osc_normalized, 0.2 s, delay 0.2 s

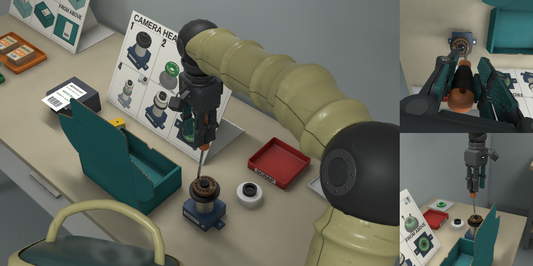R 600 217 1073, 0 0 -100, 40 92 0, 32. Camera -58 -207 1832, 60 39 -70, 54 -84 1

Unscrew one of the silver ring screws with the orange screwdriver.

[0.001, 0.002, 0.003, 0.006, -0.010, -0.358, 0.60]
